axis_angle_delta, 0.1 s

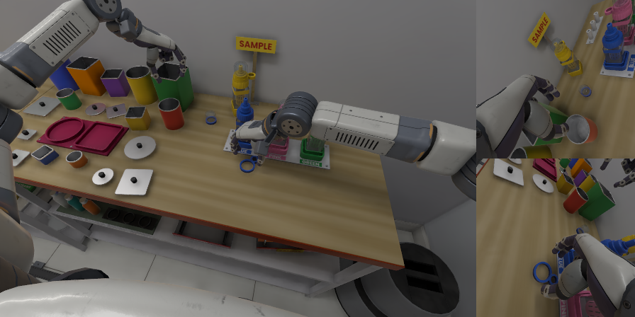R 512 79 56, 0 0 -100, 40 91 0, 64, tips 15 7 125, 24 86 125, 6 86 125, -10 40 66, -21 39 59. L 650 349 194, 1 0 -100, -76 65 0, 54, tips 15 -12 124, 24 -81 126, 6 -82 125, -10 -40 66, -22 -39 59. Base. Camera 123 17 539, 60 14 -79, 23 -97 0

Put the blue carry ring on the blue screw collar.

right position: 0.0 0.0 -1.8; rotation: 0.06 -0.01 1.00 2.9; gripper: 6.4; thumb: 0.0 0.0 -0.1; index: 0.0 0.0 0.0; middle: 0.0 0.0 0.0; ring: 0.0 0.0 0.0; little: 0.0 0.0 0.0
left position: 0.0 0.0 0.0; gripper: 5.4; thumb: 0.0 0.0 0.0; index: 0.0 -0.1 0.0; middle: 0.0 0.0 0.0; ring: 0.0 0.0 -0.1; little: 0.0 0.0 0.0
